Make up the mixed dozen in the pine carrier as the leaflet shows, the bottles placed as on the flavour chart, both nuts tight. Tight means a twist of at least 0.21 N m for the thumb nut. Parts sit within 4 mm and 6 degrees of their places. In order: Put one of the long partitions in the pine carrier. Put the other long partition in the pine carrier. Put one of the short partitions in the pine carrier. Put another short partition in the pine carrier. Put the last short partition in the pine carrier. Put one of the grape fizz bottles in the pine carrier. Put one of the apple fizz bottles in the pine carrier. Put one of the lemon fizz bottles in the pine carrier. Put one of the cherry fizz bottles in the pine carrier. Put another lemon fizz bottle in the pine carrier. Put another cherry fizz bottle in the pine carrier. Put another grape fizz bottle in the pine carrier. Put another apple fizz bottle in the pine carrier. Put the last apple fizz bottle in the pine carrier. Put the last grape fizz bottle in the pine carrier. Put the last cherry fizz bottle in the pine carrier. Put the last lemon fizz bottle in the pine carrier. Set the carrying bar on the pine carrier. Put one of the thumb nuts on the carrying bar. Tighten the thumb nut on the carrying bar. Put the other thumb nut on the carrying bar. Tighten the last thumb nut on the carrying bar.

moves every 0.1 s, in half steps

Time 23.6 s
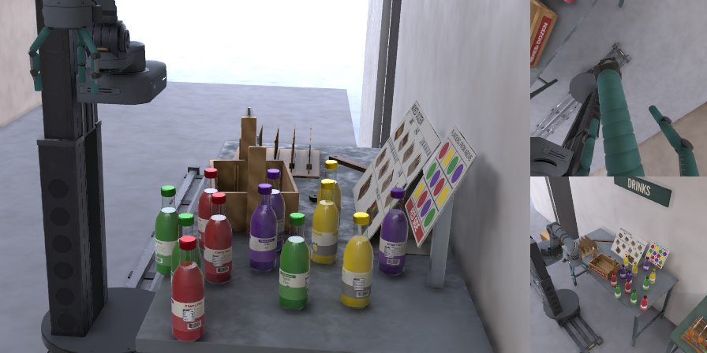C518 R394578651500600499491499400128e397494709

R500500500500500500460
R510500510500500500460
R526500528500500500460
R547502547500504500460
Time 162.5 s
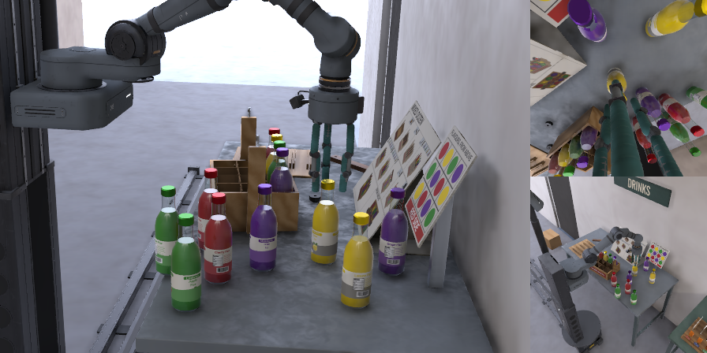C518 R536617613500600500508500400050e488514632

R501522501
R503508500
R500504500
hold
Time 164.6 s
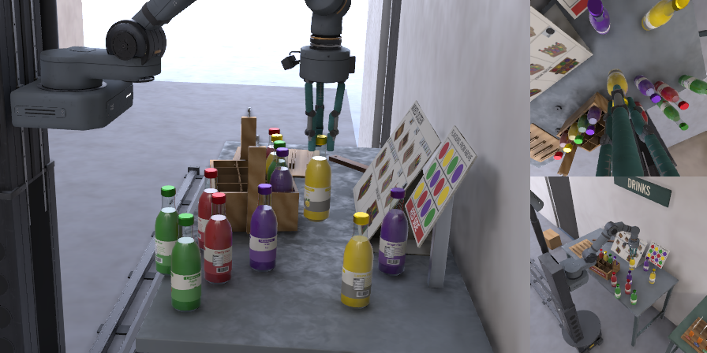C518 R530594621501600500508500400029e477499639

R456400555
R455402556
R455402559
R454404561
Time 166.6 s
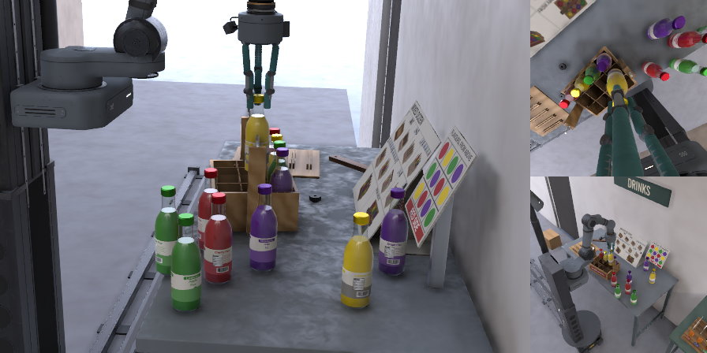C518 R498585661501600500508500400029e448482665

R499516499
hold
hold
hold
hold
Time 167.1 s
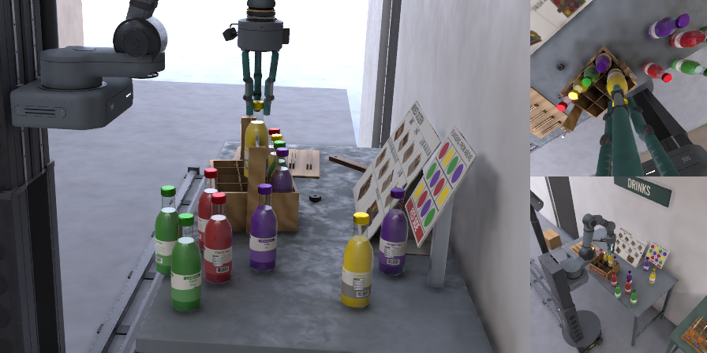C518 R498588661500600500508500400029e449482664

hold
R499510499
R496522499
R497522500
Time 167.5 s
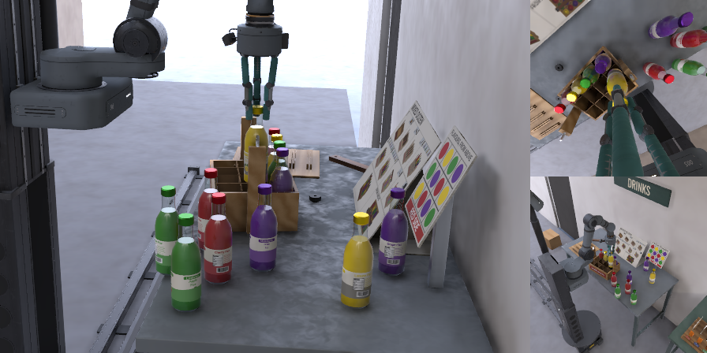C518 R498592661501600500508500400029e450482664

R499514501
R499510501
R499510499
R499514499
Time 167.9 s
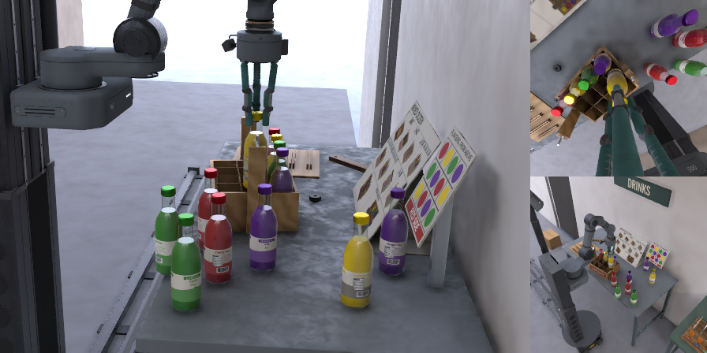C518 R498595661501600500508500400029e453483664

R500516500
R500522500
R499530501
R497540500
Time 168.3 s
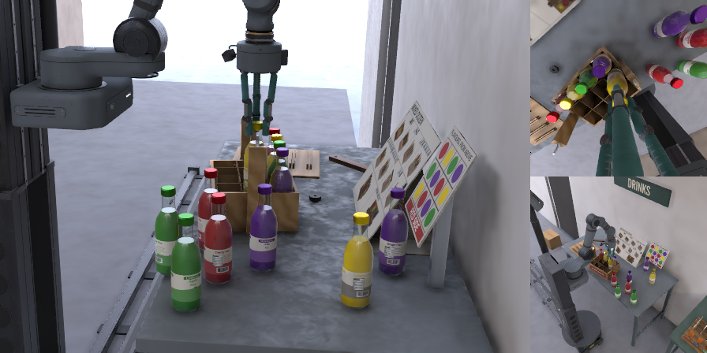C518 R498602661501600500508500400029e457484664

R499548499
R500550500
R500546500
R497536500
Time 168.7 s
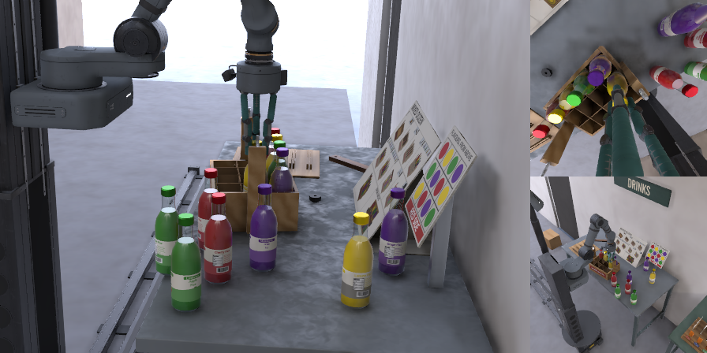C518 R498613661500600500508500400029e466489664

R497526500
R500516500
R500508500
hold
hold
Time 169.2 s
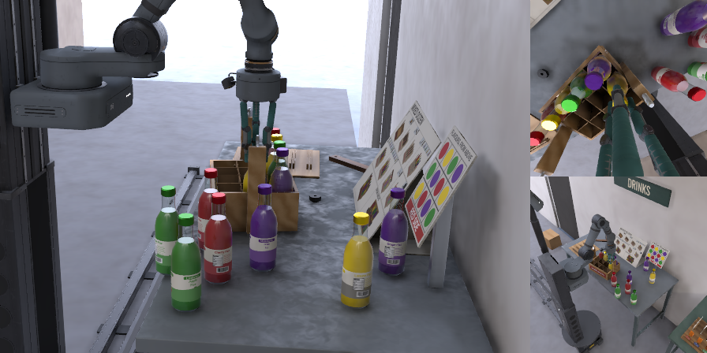C518 R498616661500600500508500400029e470491664

R500502500500500500521
hold
hold
hold
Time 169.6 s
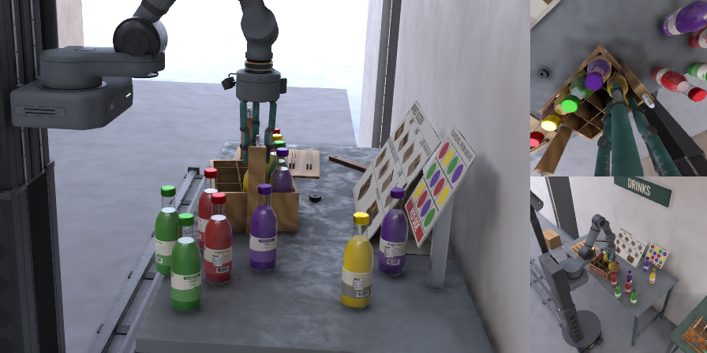C518 R498617661500600500508500400042e470491664

hold
hold
R500496500
R500476500
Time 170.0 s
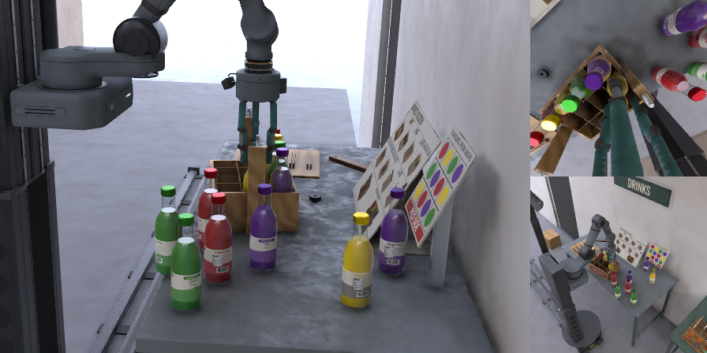C518 R498616661500600500508500400050e470491664

R500452500
R500424500
R498408496
R494406478
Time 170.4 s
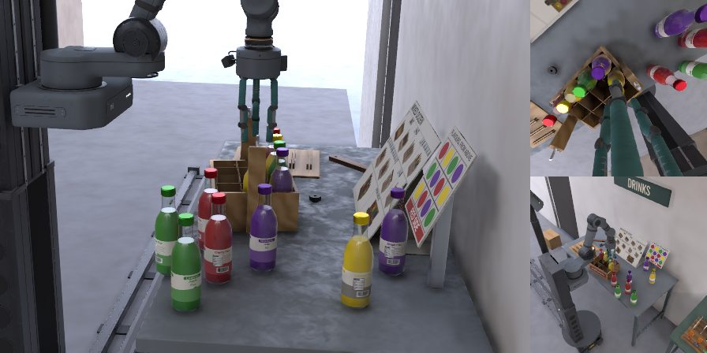C518 R498601661501600500508500400050e457485664

R487418455
R479454420
R474492390
R470512378
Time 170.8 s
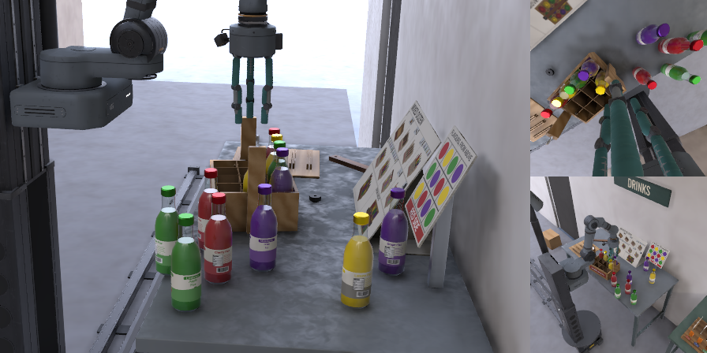C518 R494590648501600500508500400050e447482656

R468518376
R467520381
R469522382
R470526383
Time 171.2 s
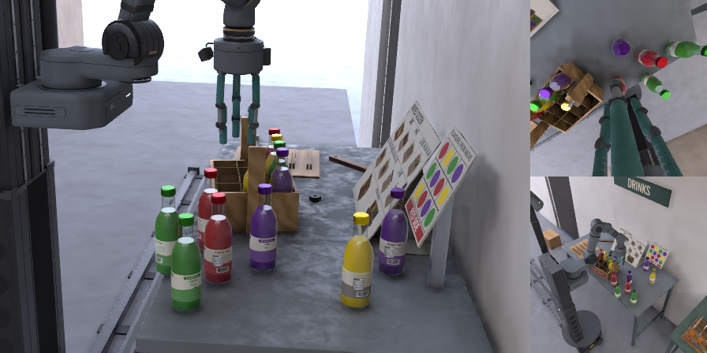C518 R486595618500600501508501400050e447483640

R471528385
R473530392
R475532404
R481532427
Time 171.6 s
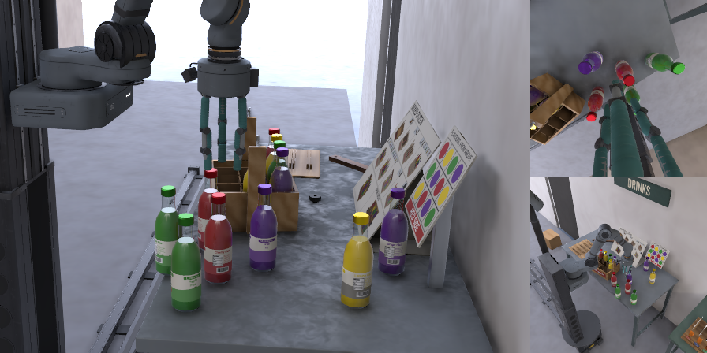C518 R480602594500600501508501400050e449487622

R489530451
R495524476
R498514493
R500506500
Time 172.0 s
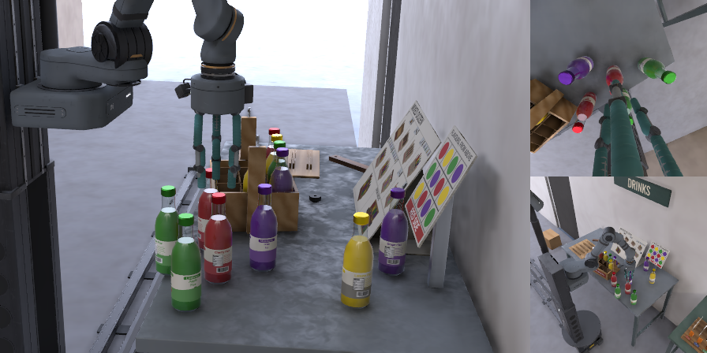C518 R478607587500600500508500400050e451490616

hold
hold
hold
R501518501
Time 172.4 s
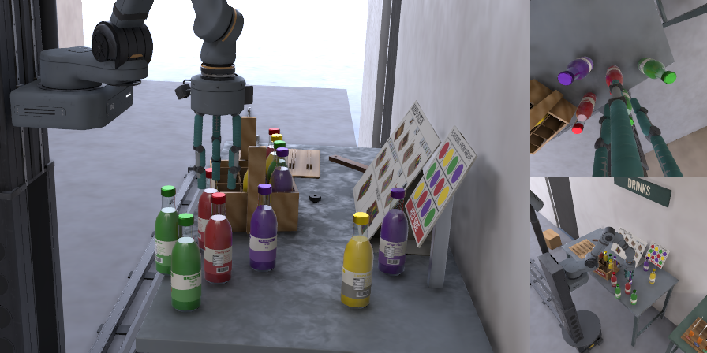C518 R479607587500600500508500400050e451490616

R503536503
R506544503
R506546503
R503536503
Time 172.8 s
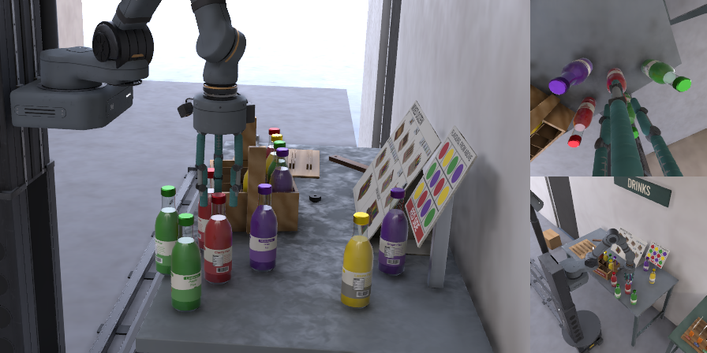C518 R480617588500600500508500400050e456494612

R501520501
R501508501
hold
R500500500
hold
R500500500500500500460
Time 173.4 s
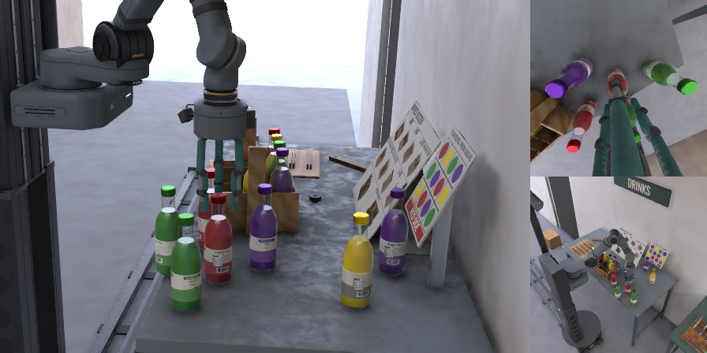C518 R480619588500600500508500400050e458496611

R500500500500500500460
R500500500500500500460
R500500500500500500460
R500500500500500500464
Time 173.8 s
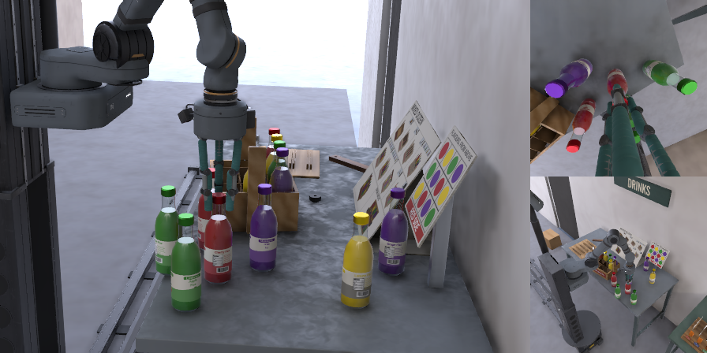C518 R480619588500600500508500400030e458496611

hold
hold
hold
R500496500
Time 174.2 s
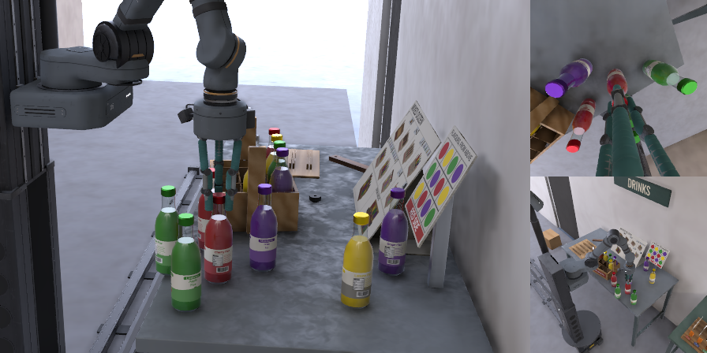C518 R480619588500600500508500400029e458496611

R500476500
R500450503
R503426511
R505408521
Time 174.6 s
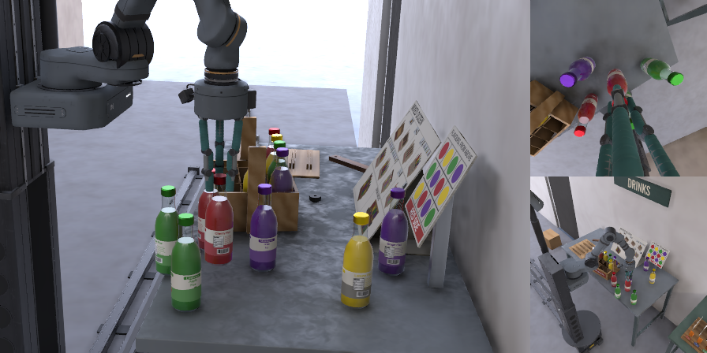C518 R480610589500600500508500400029e453491616

R508396538
R510394551
R513398562
R515402572
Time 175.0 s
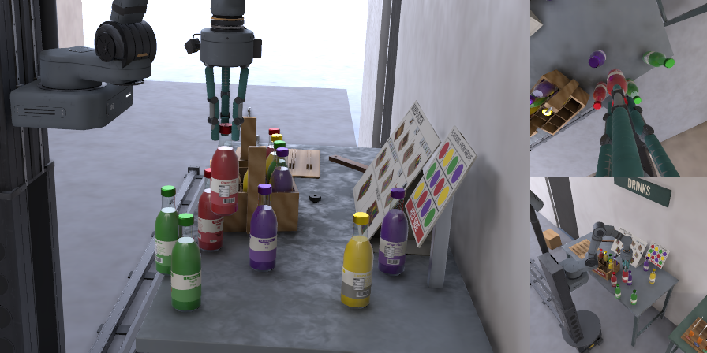C518 R482587599500600500508500400029e443483631

R515408577
R516414584
R518420591
R518424597
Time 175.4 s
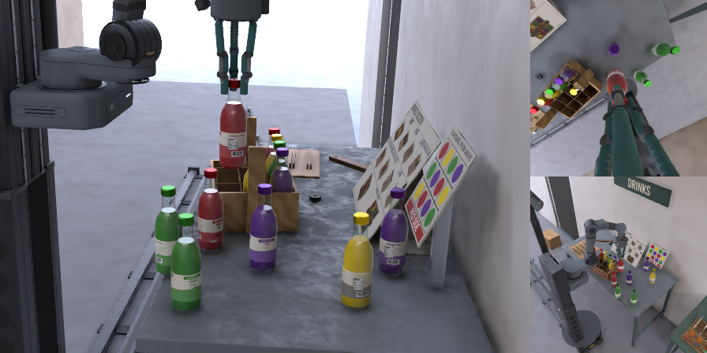C518 R486566620500600499508499400029e435480645

R518432600
R521440606
R523450610
R521460614
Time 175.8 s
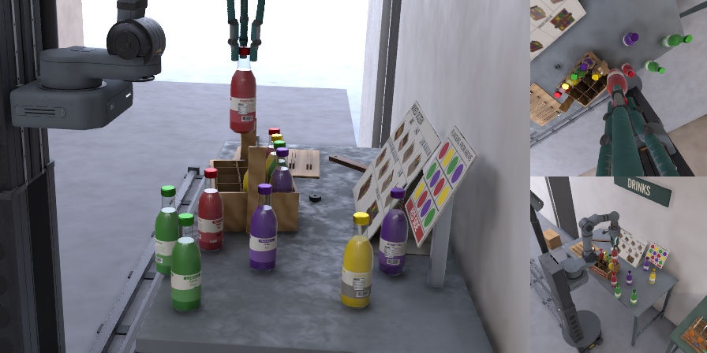C518 R490553643500600499508499400029e433480655

R520474615
R521490617e514502549
R520520610
R518548600
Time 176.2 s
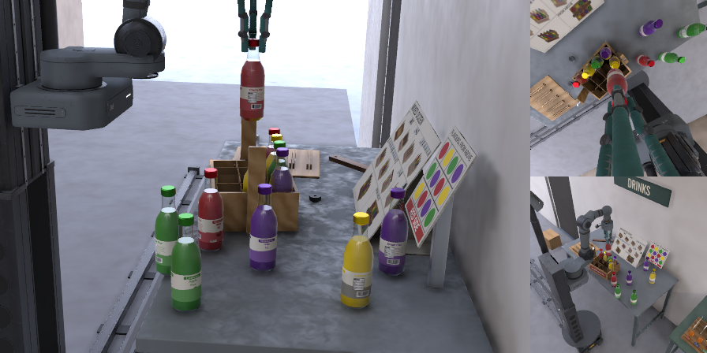C518 R495555668500600499508499400029e436480665

R512576572
R507598542
R503604517
R500596503
